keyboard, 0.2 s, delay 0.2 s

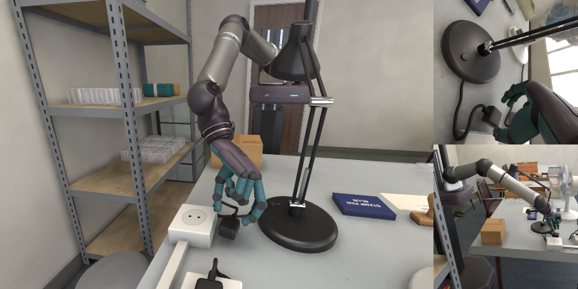R 32 240 317, -23 92 -31, 87 5 -49, 47, tips 15 16 125, 24 77 125, 6 77 125, -10 40 66, -21 39 59. Camera 307, 0 31 95, 100 0 0

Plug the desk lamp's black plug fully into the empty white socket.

> d1 f8
